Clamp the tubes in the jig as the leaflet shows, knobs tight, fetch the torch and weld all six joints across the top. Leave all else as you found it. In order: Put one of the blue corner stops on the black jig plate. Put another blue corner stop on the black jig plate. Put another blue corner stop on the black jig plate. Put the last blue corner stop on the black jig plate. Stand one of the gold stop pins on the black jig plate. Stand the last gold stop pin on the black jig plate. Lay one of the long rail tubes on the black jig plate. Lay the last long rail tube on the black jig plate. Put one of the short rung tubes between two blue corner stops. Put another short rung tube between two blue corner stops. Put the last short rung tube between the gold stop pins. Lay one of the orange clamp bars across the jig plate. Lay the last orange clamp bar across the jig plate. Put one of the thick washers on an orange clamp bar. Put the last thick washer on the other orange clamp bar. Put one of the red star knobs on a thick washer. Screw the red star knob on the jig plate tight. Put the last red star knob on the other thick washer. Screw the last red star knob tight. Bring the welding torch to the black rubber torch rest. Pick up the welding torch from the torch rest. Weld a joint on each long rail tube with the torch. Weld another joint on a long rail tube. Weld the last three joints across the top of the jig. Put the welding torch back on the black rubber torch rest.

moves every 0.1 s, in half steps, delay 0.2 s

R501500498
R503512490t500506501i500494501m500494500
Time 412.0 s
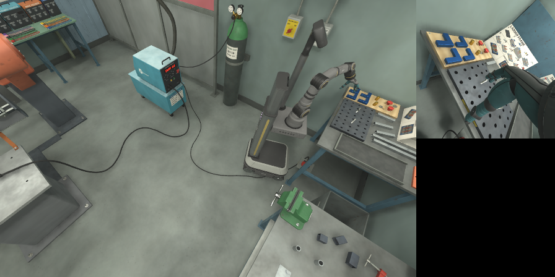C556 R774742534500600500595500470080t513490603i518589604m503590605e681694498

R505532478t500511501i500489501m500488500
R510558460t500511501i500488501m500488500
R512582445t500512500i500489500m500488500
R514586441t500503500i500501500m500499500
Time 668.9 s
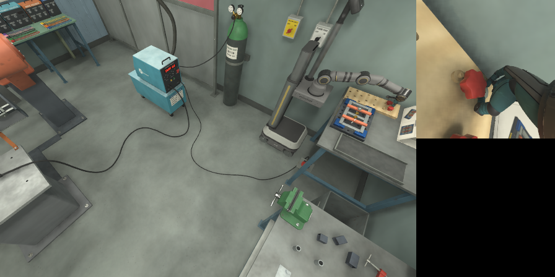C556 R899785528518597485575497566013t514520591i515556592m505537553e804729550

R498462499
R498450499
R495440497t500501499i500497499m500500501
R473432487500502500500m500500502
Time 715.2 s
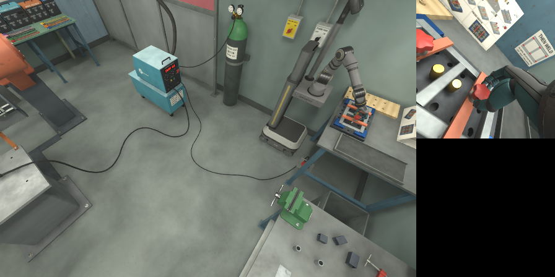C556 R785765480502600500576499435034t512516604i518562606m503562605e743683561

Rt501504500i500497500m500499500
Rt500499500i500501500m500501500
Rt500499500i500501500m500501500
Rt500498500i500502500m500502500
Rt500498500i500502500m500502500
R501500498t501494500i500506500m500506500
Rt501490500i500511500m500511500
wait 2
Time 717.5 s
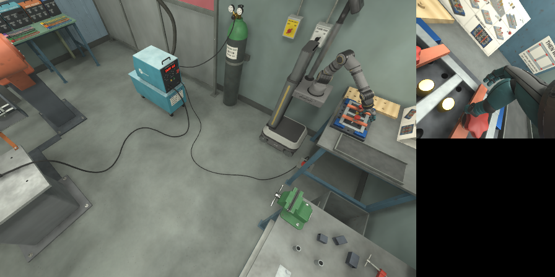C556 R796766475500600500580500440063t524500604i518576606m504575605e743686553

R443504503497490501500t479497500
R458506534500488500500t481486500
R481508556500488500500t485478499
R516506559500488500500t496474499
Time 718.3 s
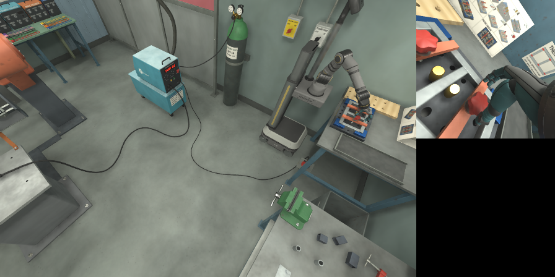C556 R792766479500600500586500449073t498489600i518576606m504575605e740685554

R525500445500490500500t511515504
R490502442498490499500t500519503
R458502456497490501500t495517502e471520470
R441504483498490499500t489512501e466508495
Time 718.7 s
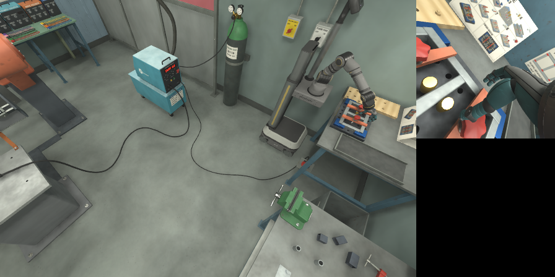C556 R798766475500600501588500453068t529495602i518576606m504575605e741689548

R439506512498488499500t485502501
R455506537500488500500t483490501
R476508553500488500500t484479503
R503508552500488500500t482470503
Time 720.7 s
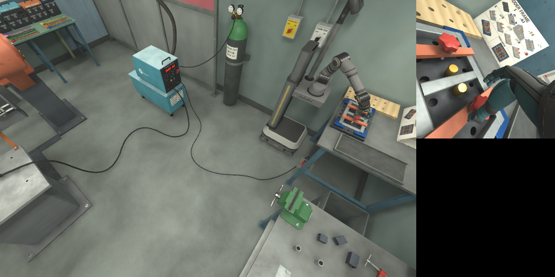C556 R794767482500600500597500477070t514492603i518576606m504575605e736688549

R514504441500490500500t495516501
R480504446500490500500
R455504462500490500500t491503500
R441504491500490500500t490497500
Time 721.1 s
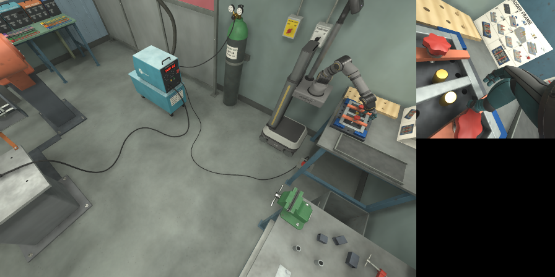C556 R799766476500600500598500482050t519513605i518576606m504575605e737693542

R441504520500490500500t492490500
R458504559501490498500t496484500
R488502585501490498500t502482500
R538502576501488498500t510484500
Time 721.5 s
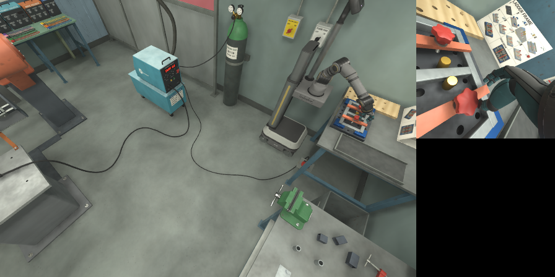C556 R790767476500600500599500487049t501514603i518576606m504575605e733692543

R583500541500488500500t515494501
R589500478500488500500t513501501
R562500429500488500500t506505501
R498502412500488500500t501506501
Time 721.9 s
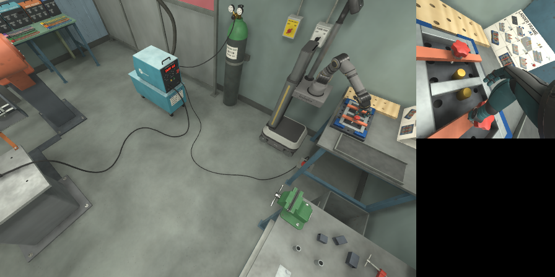C556 R798767485500600500600500493067t515496603i518576606m504575605e735690546

R440502426500488500500t496504500
R404504479500488500500t495500500e457512499
R397504530500490500500t493494500e449484538
R423502549500492500500t498490500
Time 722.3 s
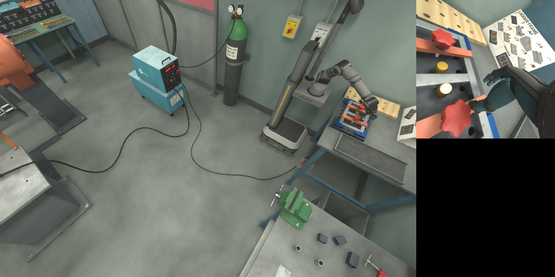C556 R797766474500600500600500498052t517511604i518576606m504575605e736696538

R457500540t501492500
Rt501497500
Rt501501500
hold
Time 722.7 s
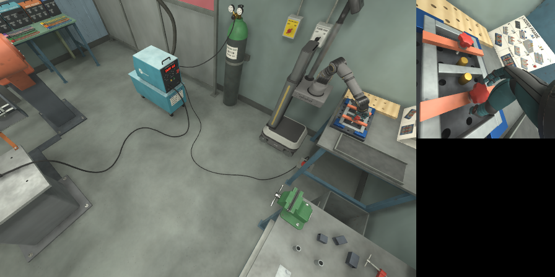C556 R786767480500600500600500503062t512501604i518576606m504575605e730694543

hold
R500500500502514501500t500503500i500499500m500497500
R500500500502528501500t500506500i500497500m500495500
R500500500502540501500
R500498500500546500500t500506500i500497500m500495500
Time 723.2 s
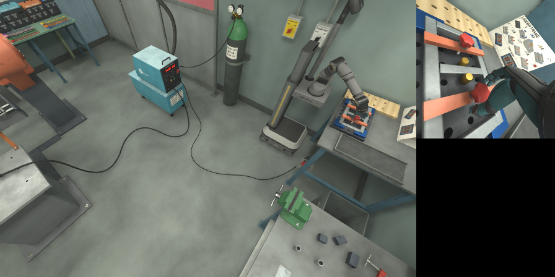C556 R785767480500600500600500498057t513504604i518575606m504573605e730693544

R500500500500546500500t500505500i500496500m500495500
R500500500500546500500t500505500m500495500
R500500500500546500500t500505500i500496500m500495500
R501500498500546500500t500504500i500496500m500495500
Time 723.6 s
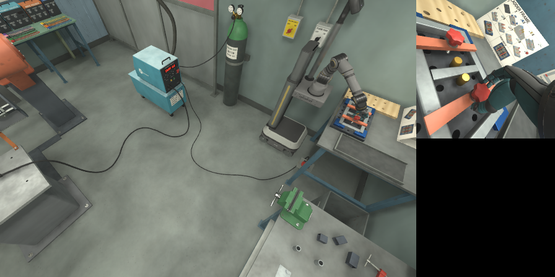C556 R785767480500600501597500474045t513511604i518570606m504567605e733689550

R500500500500534500500t500504500i500496500m500495500
R500500500t500504500i500495500m500495500
Rt500499500i500495500m499500500
Ri500494500
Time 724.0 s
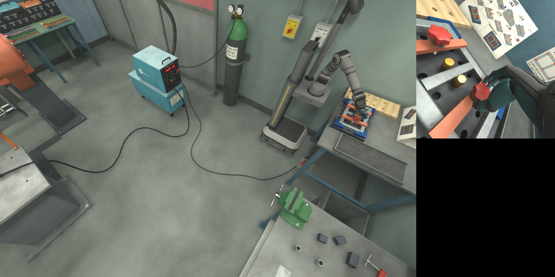C556 R785767480500600501589500455038t512514604i518566606m504563606e736686555

Rt501500500i500499500m500499500
Rt501513498i500492498m500494498
Rt502523495i499485496m501491497
Rt501520496i499486497m500492498
Rt502522495i499485497m500492498
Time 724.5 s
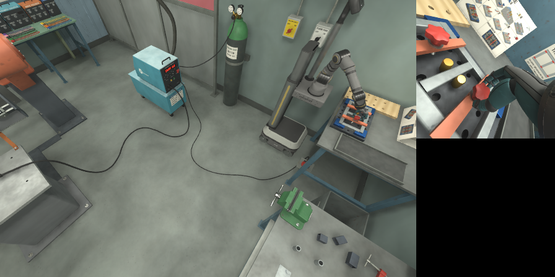C556 R785767480500600501589500454033t513516604i518562605m503562605e736686555

hold
Ri499485496
hold
R501498498500502500500
R501498498500510500500
R501498498498524499500
R501498498498548499500
R501498498500570500500t501522494
R501500498499584502500
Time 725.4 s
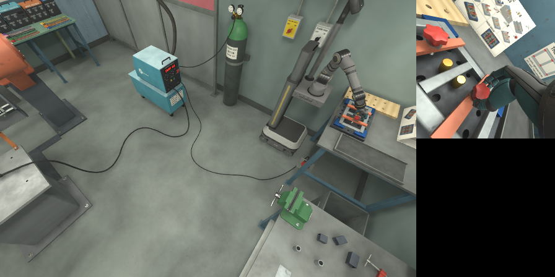C556 R785767480500600500586500449033t513516605i518562605m503561605e738685557

R499500497499590502500
R499498497500588500500
R501498498498584499500t502523494i500484496m501492498
R501498498499580497500
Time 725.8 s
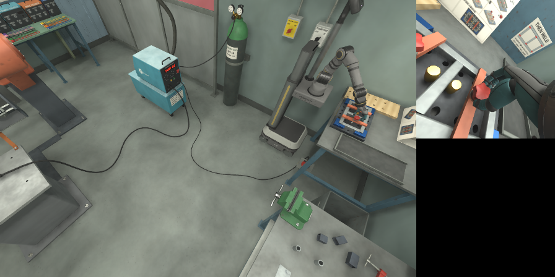C556 R785767480499600501561501421033t512516604i518562605m503562605e745682563

R501498498498580499500t502521495i499485497
R501498498498584499500t502523493i499484496
R501498498497590501500t504526492i498482495m500490497
R499498497497592501500t504529490i499480494m500489496
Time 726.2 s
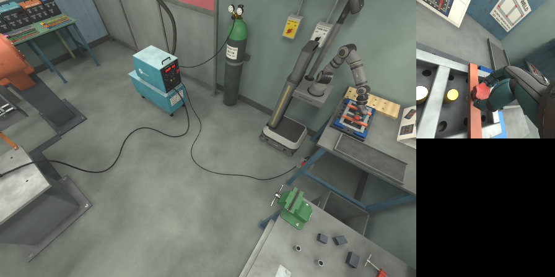C556 R785767480500600501517501402033t511516604i518562605m503562605e750682567

R499498497497584501500t505530490i499479494m501488496
R499498497497574501500
R501498498497562501500
R501498498500556500500t504527491i498482495m500490497
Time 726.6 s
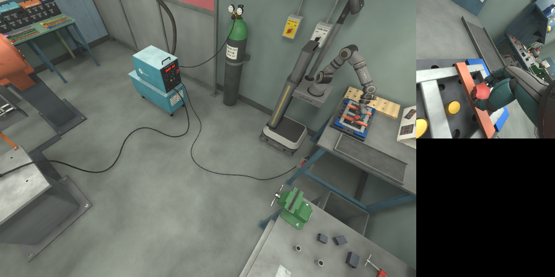C556 R785767480500600501477501403033t511517604i519562605m503562605e751682563

R501498498500554500500t505529490i498481494m500489496
R500498500500552500500t506531489i498480494
R500498500500552500500i498480494
R500498500500552500500
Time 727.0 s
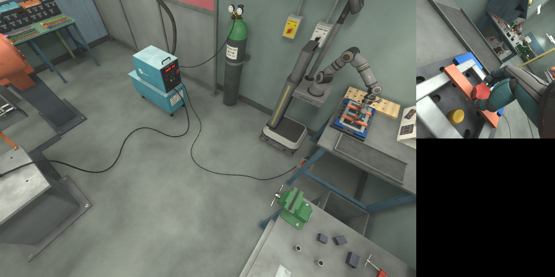C556 R785767480500600500444500417033t511516604i519561605m503562605e754685556

R500498500500552500500t505527491i498482495m500490497
R500498500500552500500t505521494i498486496m500492498
R500498500500552500500t505525493i498484496m500491498
R500498500502552501500t505528491i498482495m501490497
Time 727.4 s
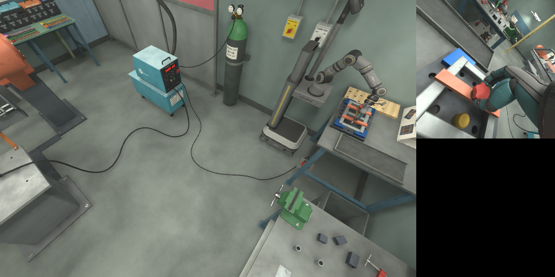C556 R785767480500600500423500436033t512516604i519562605m503562605e756687551

R500498500502542501500t506531489i499479493m501488496
R500498500502532501500
R502498501500524500500
R502498501500520500500i498480494
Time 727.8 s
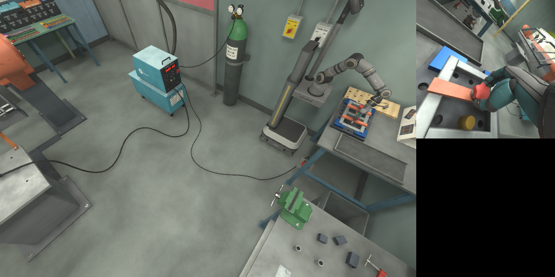C556 R785767480500600500410500457033t512516604i518562605m503562605e759690546

R502498501500520500500
R500500500500496500500
hold
hold
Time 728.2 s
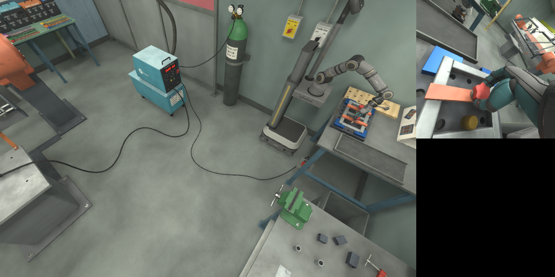C556 R785767480500600500406500466033t511517604i518562605m504562605e760691545

hold
hold
R500498500500514500500
R500498500500528500500
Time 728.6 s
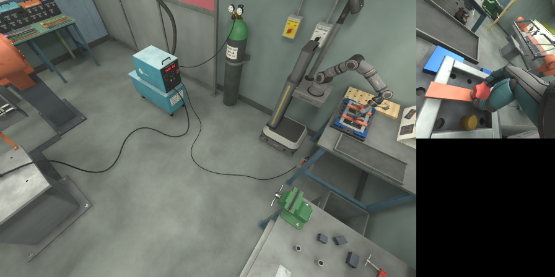C556 R785767480500600500407500462033t513516604i517562605m503562605e759691546

R500500500500540500500
R500500500500544500500
R500498500500546500500
R500498500500546500500
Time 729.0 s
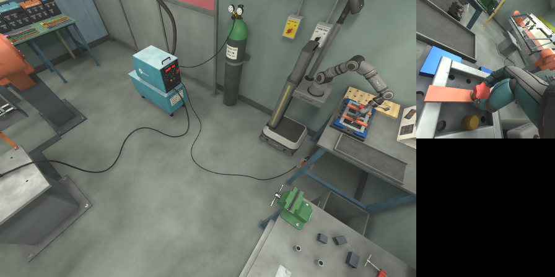C556 R785767480500600500404500472033t512516604i518562605m503562605e760692544

R499498502502546501500
R499498502500546500500
R501498503500538500500t510531489
R501500503500528500500
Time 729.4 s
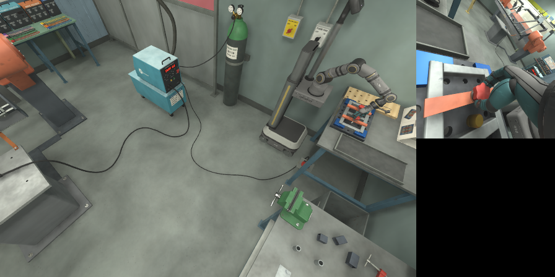C556 R785767479500600500400500495033t510517604i518562605m504562605e762695540

R501498503500520500500
R501498503500518500500
R501498503500516500500
R501498503500516500500t512531489
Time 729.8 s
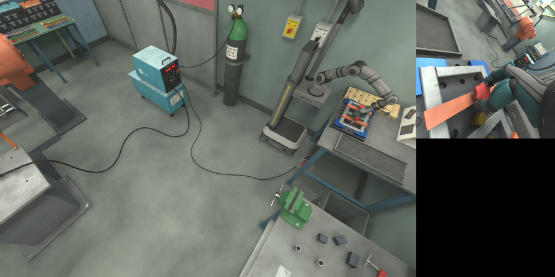C556 R785767479500600500401500512033t509517604i518562605m504562605e764698537

hold
R500498500500498500500
hold
Rt513531489
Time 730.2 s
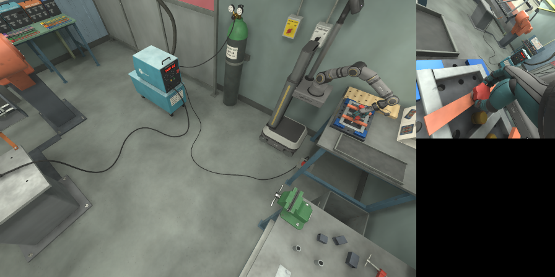C556 R785767479500600500402500519033t509517604i518562605m504562605e764699536

hold
hold
Rt508518496i499488497m500493498
Rt501502500i500499500m500499500
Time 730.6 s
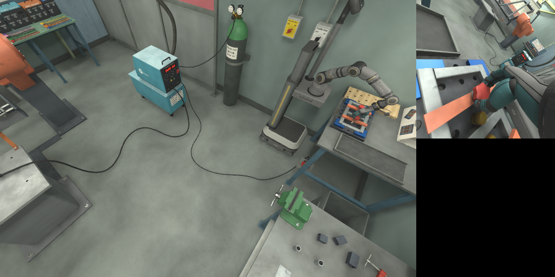C556 R785767479500600500401500515033t510517604i518562605m504562605e764698537

R500496500500502500500t500499500i500501500m500501500
Rt500499500i500502500m500502500
R500496500t501499500i499502500m500502500
R502492501500500500500t501498500i500502500m500502500
R504474502500496500500t502492500i499508500m500507500
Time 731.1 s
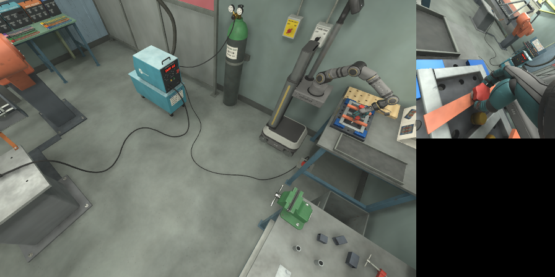C556 R785767479500600500401500516037t509514604i519564605m504565606e764698537

R509458505497486501500t502487500i499513500m500512500
R525452513494464503500t502485500i499516500m500516500
R539456524490442506500i500509500m500510500
R554460530487420507500t501495500
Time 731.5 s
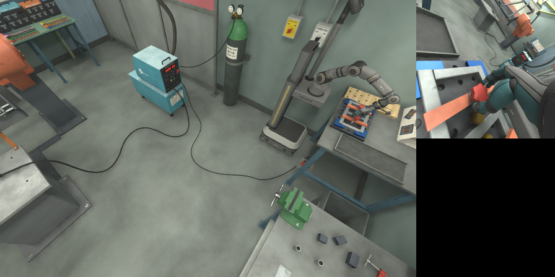C556 R786763480500600499401500512055t511505604i518574606m504573606e764696539

R561462534486410508500
R563462535485404507500
R564464537484402509500
R566464538484400509500
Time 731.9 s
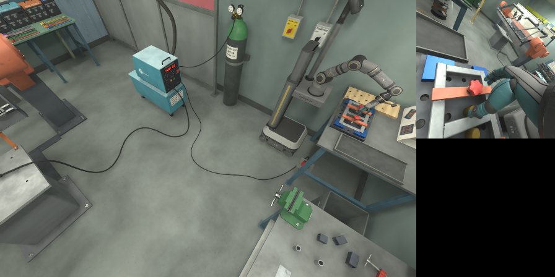C556 R792758483498600493402497478070t512498604i518580606m504581606e764691547

R566464538484400509500
R566464538485400507500
R564464537485400507500
R564464537485400507500
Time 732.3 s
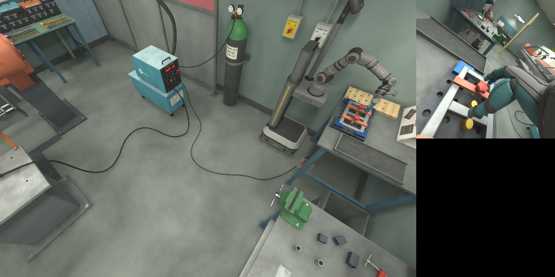C556 R804751489500599483432488428070t512498604i518580606m504581606e758683563

R562462536484400509500
R562464536484400509500
R563462535484400509500
R563464535485400507500
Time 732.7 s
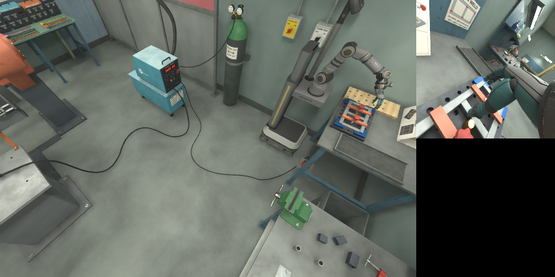C556 R814746495507597476479478405070t512498604i518580606m504581606e752681576

R563464535486400508500
R561464534487404507500
R559464530485406506500
R556464526485412503500
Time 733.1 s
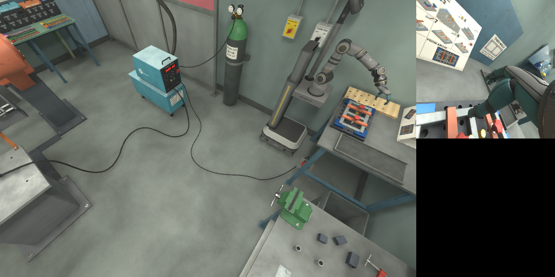C556 R823741500514596475525472407070t512498604i518580606m504581606e749681582

R552466522485418503500
R546472516487432502500
R536480513491446504500
R525488509494464503500
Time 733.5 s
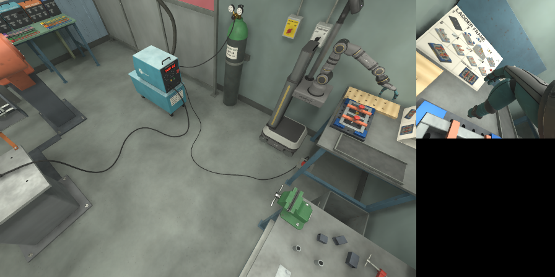C556 R832736505522595477566468432070t512498604i518580606m504581606e744681581

hold
hold
R503498499500496500500
R501500498
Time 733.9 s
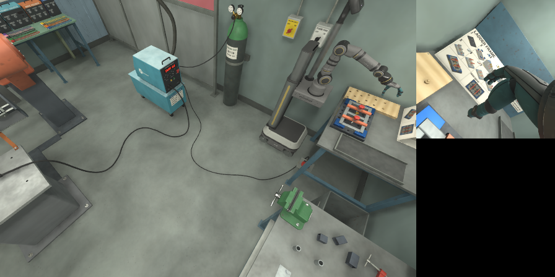C556 R836733507526594478581466451070t512498604i518580606m504581606e742681576

hold
hold
hold
hold
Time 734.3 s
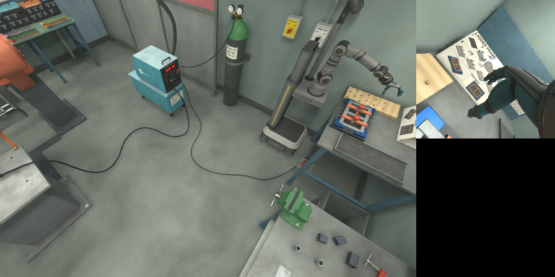C556 R837733507527594479581466453070t512498604i518580606m504581606e742681575

hold
hold
R499500497
hold
hold
R499500497
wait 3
B500500499
B499498494
B498494485
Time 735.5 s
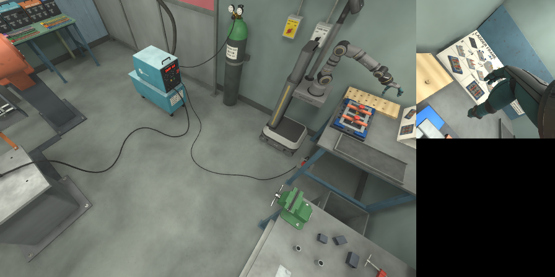C556 R836733507527594479581466453070t512498604i518580606m504581606e742681575

B497490475
B497486465
B496483456
B494479448
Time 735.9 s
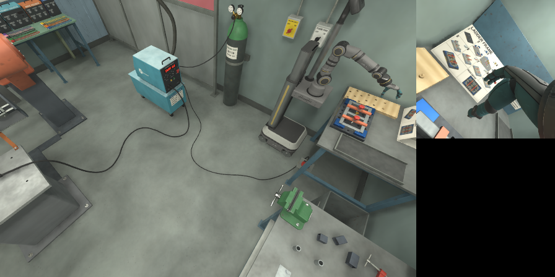C556 R828733498525594477578466448070t512498604i518580606m504581606e738681572

B492476440
B492474432
B491472426
B490470421
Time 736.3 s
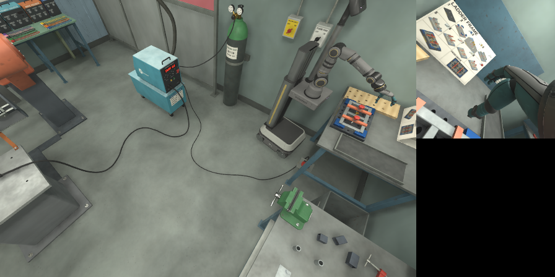C556 R804733479521594473569466435070t512498604i518580606m504581606e728681567

R498500499 B489468417
B489467414
B489467413
B489467413
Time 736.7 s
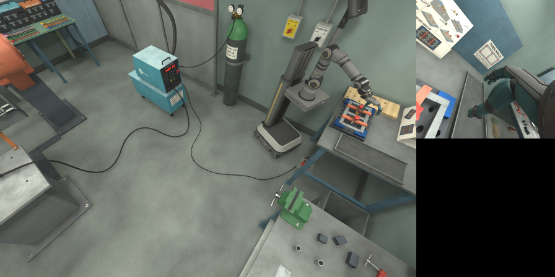C556 R766733459514594469552466421070t512498604i518580606m504581606e712681562

B489467413
B489467415
B490468418
B491470422
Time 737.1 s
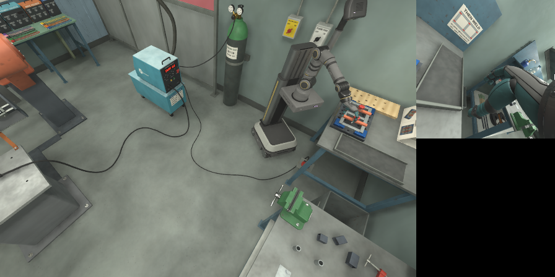C556 R722733448507594467531466411070t512498604i518580606m504581606e694681562

B491472427
B492474434
B493477441
B494480449
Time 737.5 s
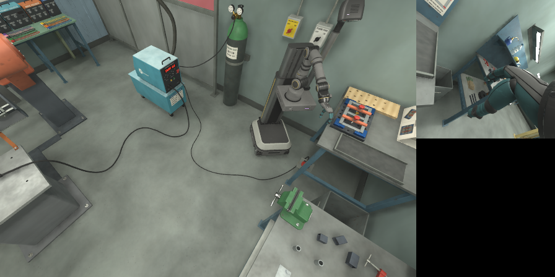C556 R683733448500594466512466407070t512498604i518580606m504581606e679681564

B495484457
B496487467
B498491476
B499495487
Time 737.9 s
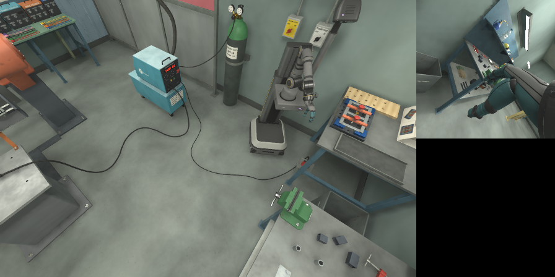C556 R661733451496594466501466406070t512498604i518580606m504581606e672681567

B500498494
B502500494
B505500487
B508500479
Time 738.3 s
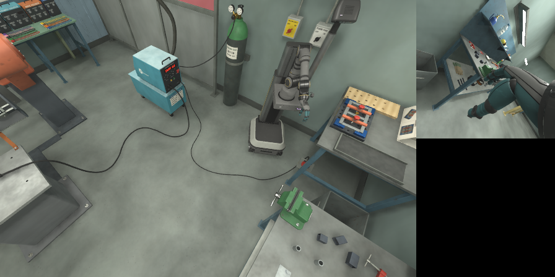C556 R655733452494594466498466406070t512498604i518580606m504581606e669681568

B510499470
B513498463
B515498455
B518498449
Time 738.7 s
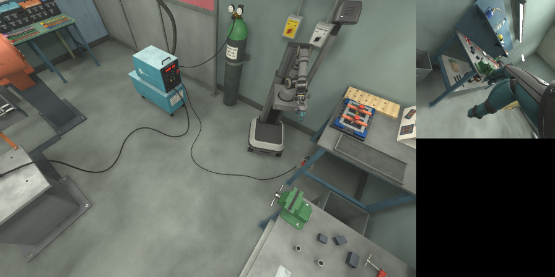C556 R644733451492594467490466406070t512498604i518580606m504581606e667681565

B520498442
B522497436
B524497430
B526496425
